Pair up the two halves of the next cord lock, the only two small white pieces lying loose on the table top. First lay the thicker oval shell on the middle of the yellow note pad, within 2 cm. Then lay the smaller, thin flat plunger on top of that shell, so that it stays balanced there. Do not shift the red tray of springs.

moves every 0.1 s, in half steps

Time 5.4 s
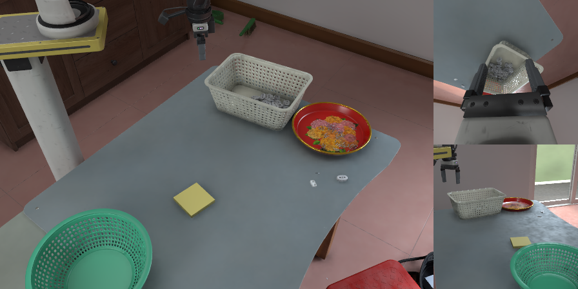C545 R484661505500600500488500599068

hold
R505502496500504500500
R511504489500512503500
R523506474501524507500
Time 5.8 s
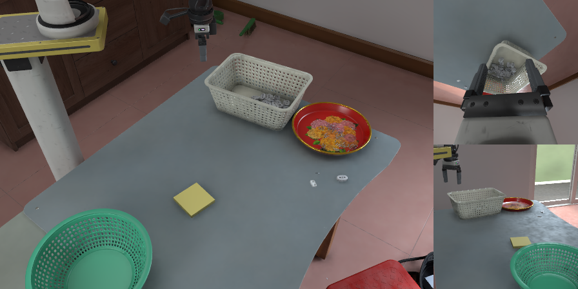C545 R486661504499600500494500600068

R537510460500538510493
R549514449501554514500
R557516443502564516491
R559518439505570516500
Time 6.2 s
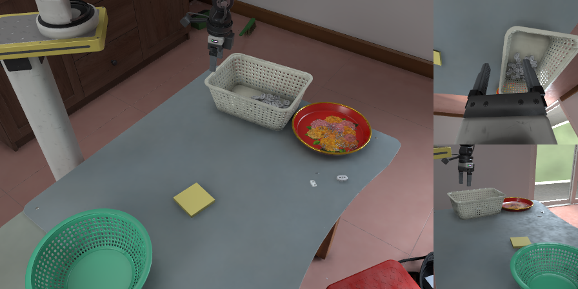C545 R496664493489599504534500594058

R561518439508570517496
R564518439510570515500
R564518439511570514495
R563520440513572513500
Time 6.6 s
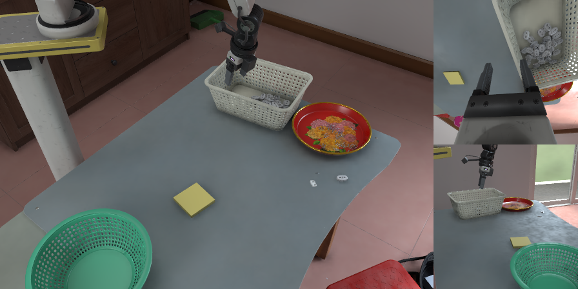C545 R509668479484597520577500564049

R564520442513572510496
R567522442516570508500
R568524441517570505496
R568526441518570504500
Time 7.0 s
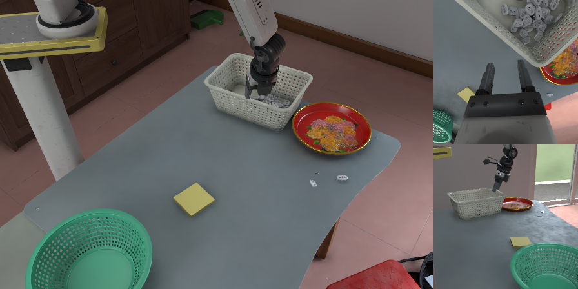C545 R523673467494593537599500517041

R568526441518570501496
R568528441517570499500
R568530441518572496496
R567532440518572494500
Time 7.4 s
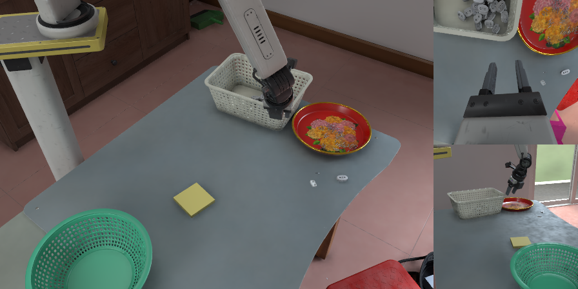C545 R538679454517586547594500465033

R569534438517570492496
R569536438514570489500
R569538438513572487500
R564540436512570486500
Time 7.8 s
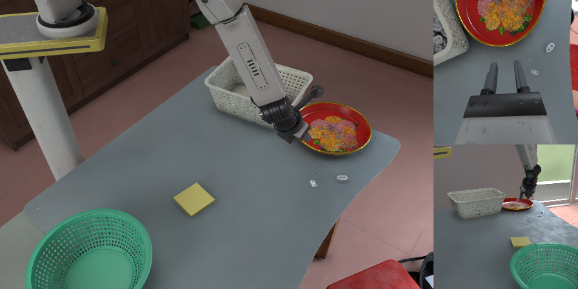C545 R552687441547579539564500423029

R561542439509568485500
R558542441506564485500
R552540449504558486500
R541534458503546488500
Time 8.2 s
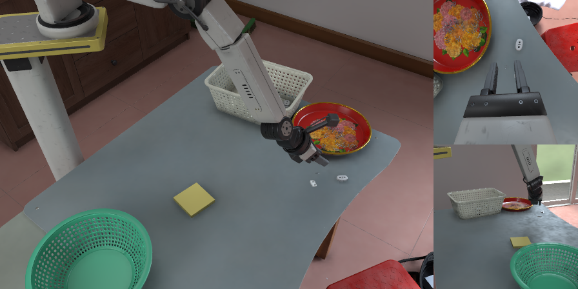C545 R564695429568571517524500403029

R529524472501530492500
R516514485499516496500
hold
hold
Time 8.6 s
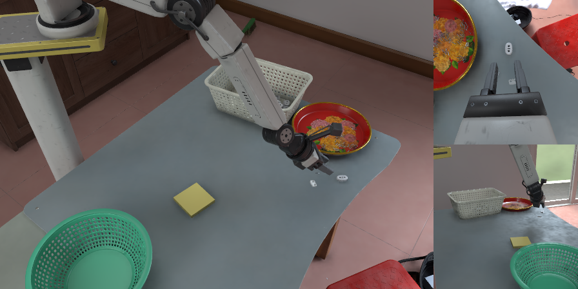C545 R566698426571569510514500401029

R501498502500500500500
hold
R500500500
R504502499499502498500
R512506499500508497500
R520514500501512494500
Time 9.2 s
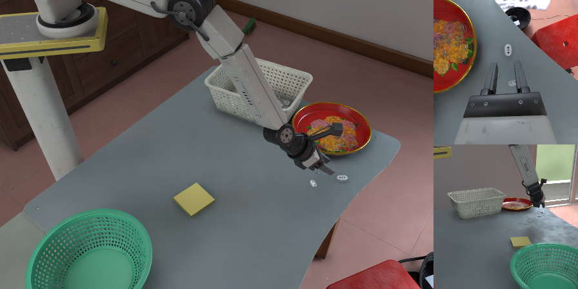C545 R568698426572569508511500401029

R528522501501516492500
R533528500501516492500
R534530498501512494500
R531530501500508497500
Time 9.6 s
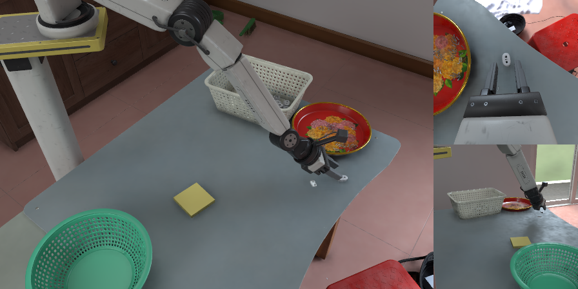C545 R574704425576565501501500400029

R522526503
R513518500
R506512498
R503508498
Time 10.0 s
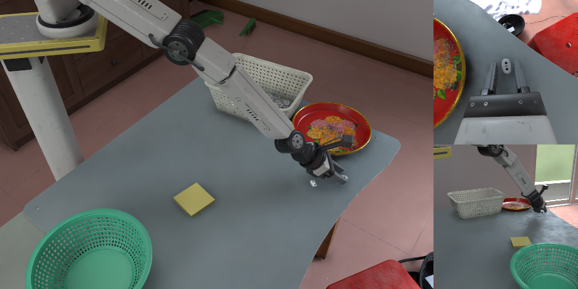C545 R578708426576565499499500400029

hold
R502502499
hold
hold
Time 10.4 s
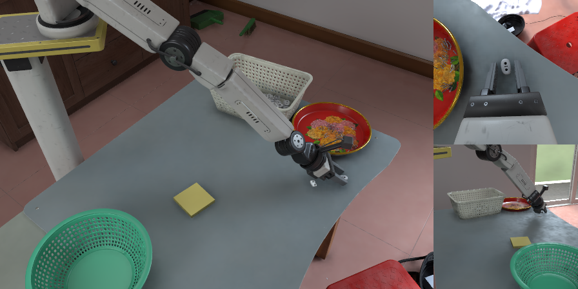C545 R578709425576564499499500400029

hold
R500500500500500500485
hold
hold
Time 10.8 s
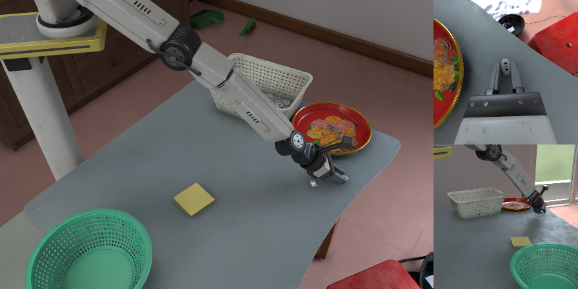C545 R578709425576564499499500400017

R500500500500500500494
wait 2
R500492500
R500482500
R496468501500494500500
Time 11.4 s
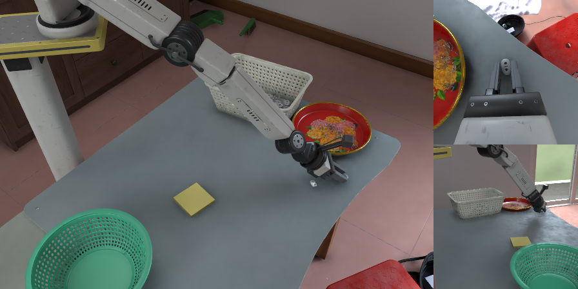C545 R578707425576564499499500400017

R487460500500486500500
R469456494500476500500
R451460493500466500500
R434470491500462500500
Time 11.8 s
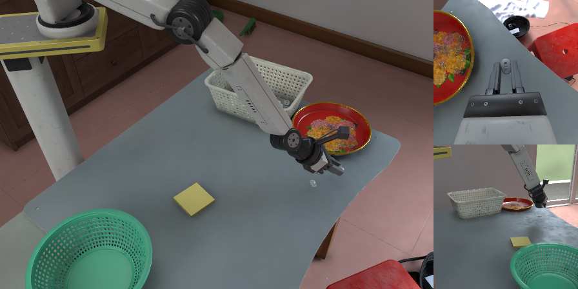C545 R572698424576564511515500401017

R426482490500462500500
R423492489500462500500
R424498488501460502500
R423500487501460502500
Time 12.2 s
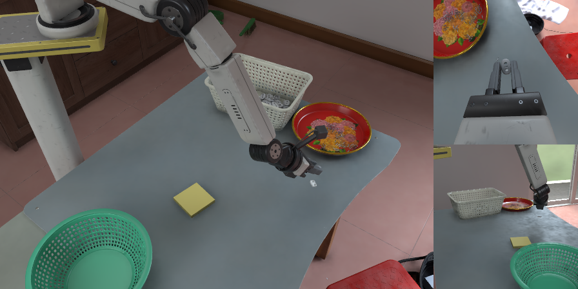C545 R556696422570564532542500409017

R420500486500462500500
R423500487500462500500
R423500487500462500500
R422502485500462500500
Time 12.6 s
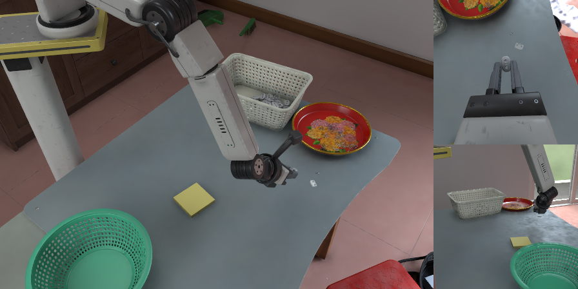C545 R539696420558564550566500425012

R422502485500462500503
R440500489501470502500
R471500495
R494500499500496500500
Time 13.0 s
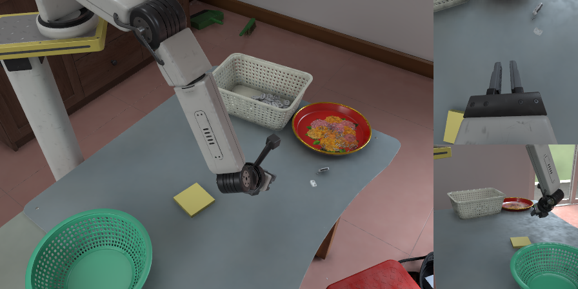C545 R527696417546564561580500439015

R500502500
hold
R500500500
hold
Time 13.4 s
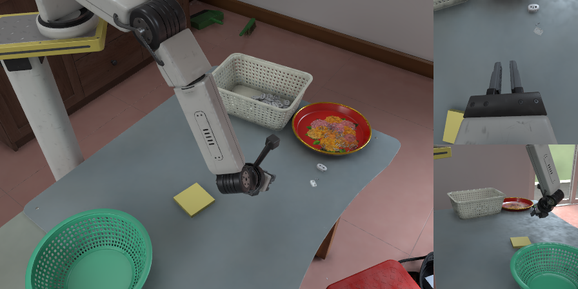C545 R527696417546564561580500440015

hold
R503498500496494498500
R504498502491486495503
R509498505481474489500
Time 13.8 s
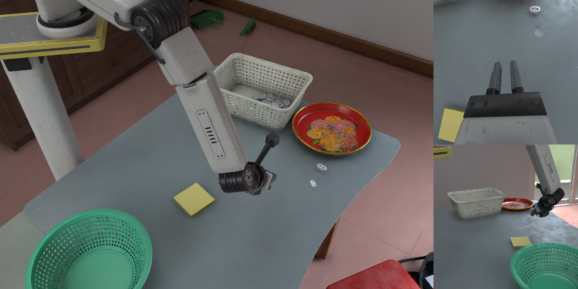C545 R528696418544566561584495445017

R513498507472460484503
R519496508463444479500
R522496508456432473500
R524496511453426473500
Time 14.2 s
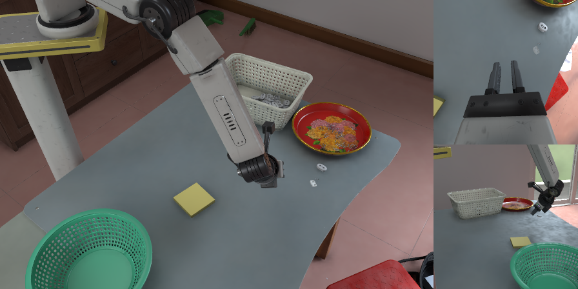C545 R532695419530577557595470490018

R526498510453422473503
R523498510456420473500
R523498510459418474500
R523498510461418477500
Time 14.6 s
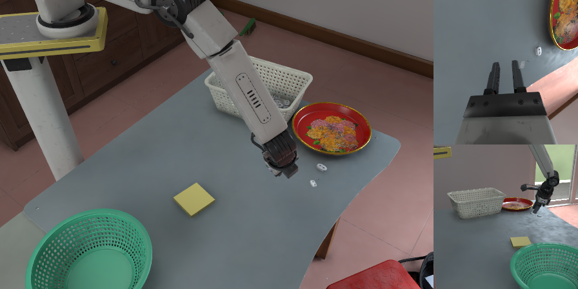C545 R537694422515589543574461554021

R524500511463416479500
R524500511464416480500
R524500511465416482504
R524500511466414483500
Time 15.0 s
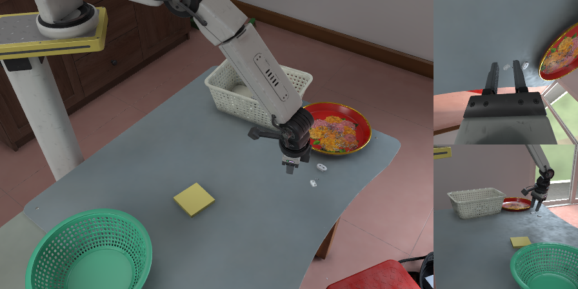C545 R542694424507597525521474594025

R524502511468414485500
R524502514467414488500
R524504514469412489500
R524504514471412492500
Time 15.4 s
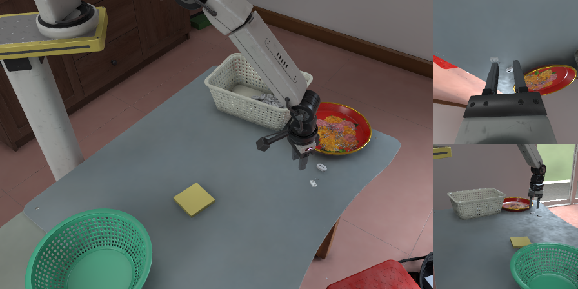C545 R547695426506600506457497590025

R524504514471414495500
R525504516471414495500
R525504516472412497500
R524506517472412499500
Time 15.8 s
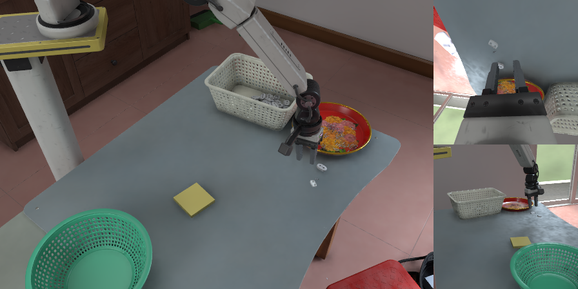C545 R553696430510599489412514545025

R524506517470414501500
R525506519471414502500
R525506519471414505500
R523508520471416505500
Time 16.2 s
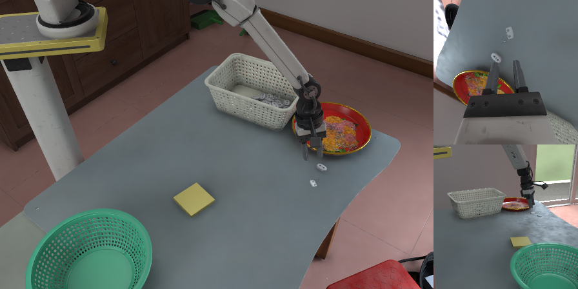C545 R558697434518596477403514481025

R523508523471418505500
R519508518475428507500
R517508515479442506500
R510506510485460504500
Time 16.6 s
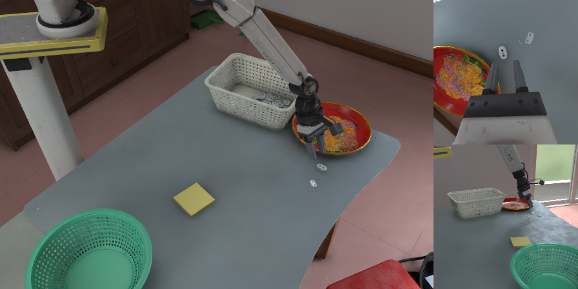C545 R562699437527592472424502436025

R508502507491476502500
R504500505496488501500
R501500502
hold
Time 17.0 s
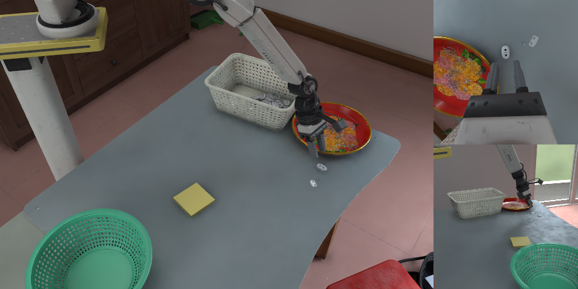C545 R563699438529591471429500429025

hold
R506506495
R511514489
R515528483
R518536484
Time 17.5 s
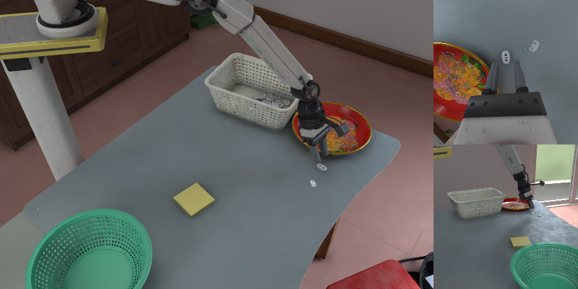C545 R565702436528591471429500430025

R511536489
R503530495
R500522500
R500514500
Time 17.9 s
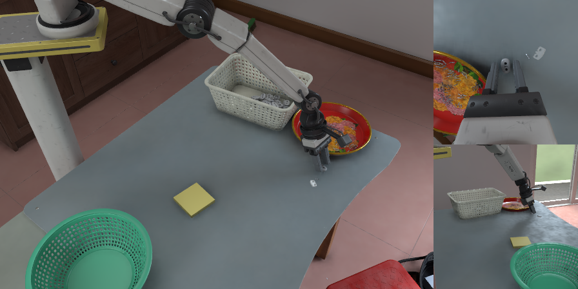C545 R566708434528591471429500430025

hold
R500502500
R500502500
R500502500500500500488
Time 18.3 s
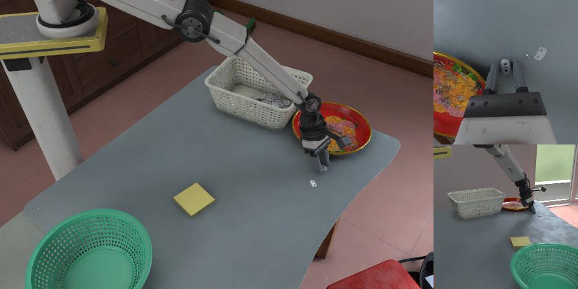C545 R566709434529591471429500430025

hold
hold
R500500500500500500494
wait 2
R500486500
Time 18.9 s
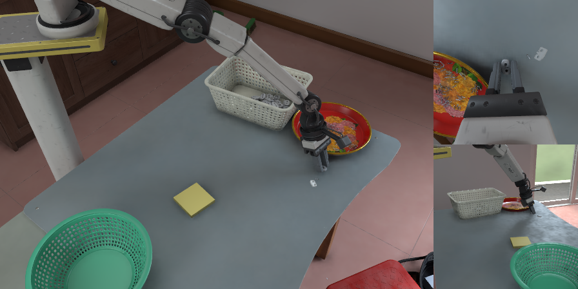C545 R566709434528591471429500430017

R497470500
R486460496500502500500
R473460491500504500500
R464460490500506500500
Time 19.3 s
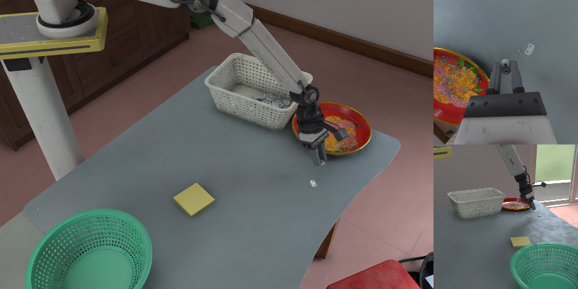C545 R562701433528591471428500431017

R446468487500514500500
R425478480500522500500
R409486475500528500500
R401494471500534500500
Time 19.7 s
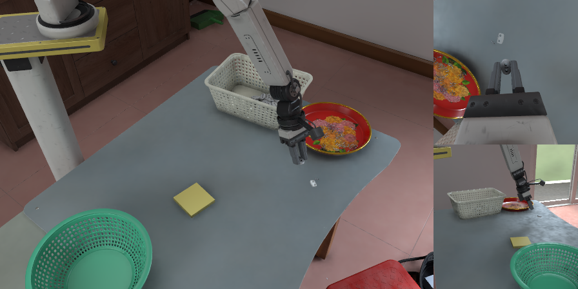C545 R546697429523591466417501444017

R397500469501538502500
R395502471501538502500
R392500470498538501500
R392500470498538501500
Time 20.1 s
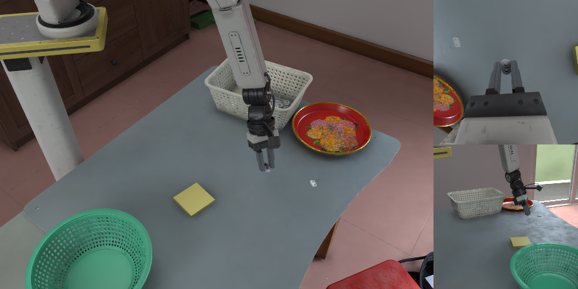C545 R524697423513591461405500468017

R394502472500538500500
R394504472500538500500
R392506470500538500500
R394508472500538500500
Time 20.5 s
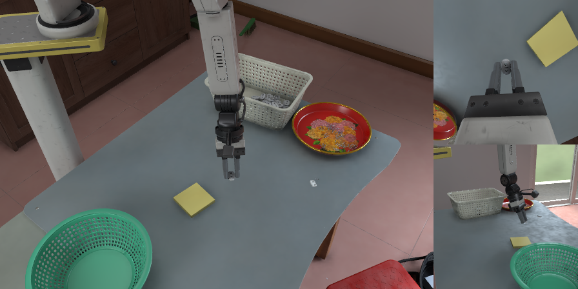C545 R501697417502591460400500495017

R398510474500538500500
R403512474500538500500
R417512479500536500500
R440508486500528500500
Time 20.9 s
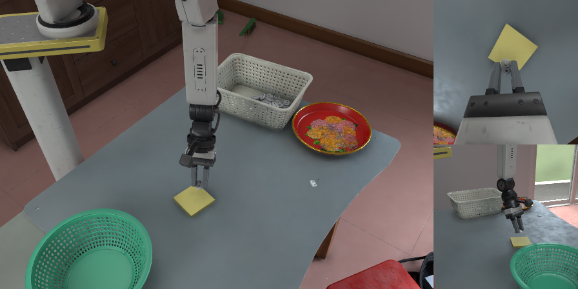C545 R482700413492592461402500521017

R465504492498516501500
R485502497498508501500
hold
hold
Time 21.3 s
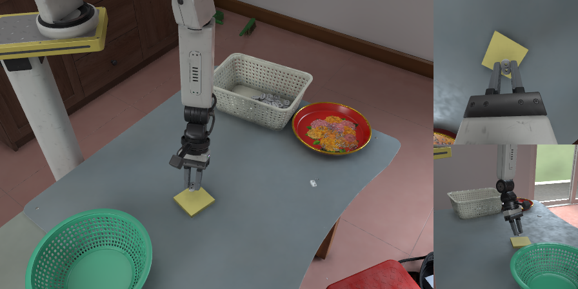C545 R479700412489591461404500527017

R503506488
R504514479
R502526483
R501532492
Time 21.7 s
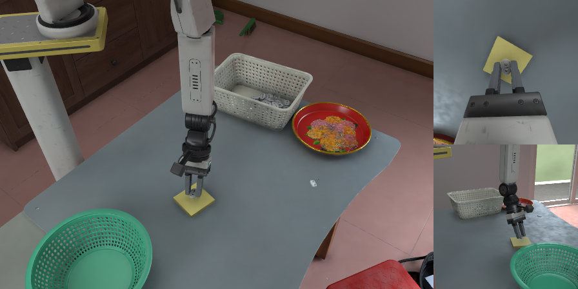C545 R479704409489591461404500527017

R500526497
R500514500
R500506500
hold
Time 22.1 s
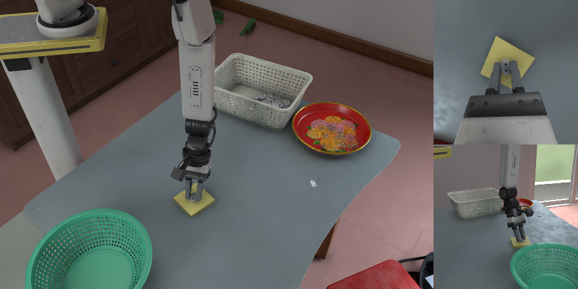C545 R479707409489591461404500527017

hold
R500500500500500500510
hold
hold
hold
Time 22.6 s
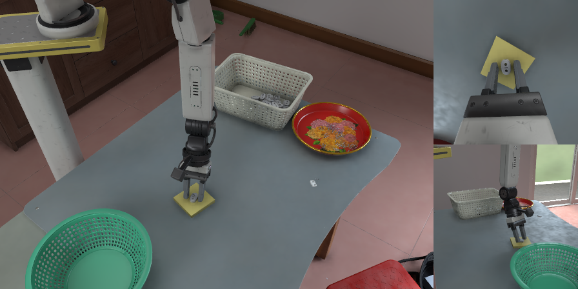C545 R479707409489591461404500527027

R501492502
R503480500
R521468504500498500500
R547462511500496500500
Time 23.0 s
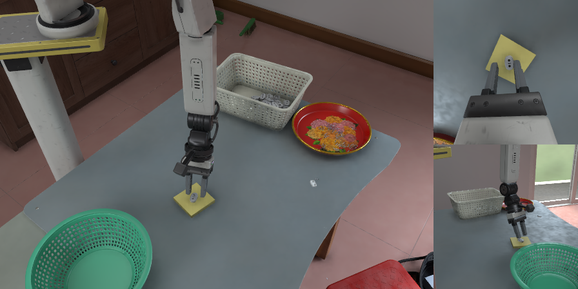C545 R481703409489591461403500526027

R575468517497490500500
R593480521496484501500
R601490525496480501500
R604496525496478501500
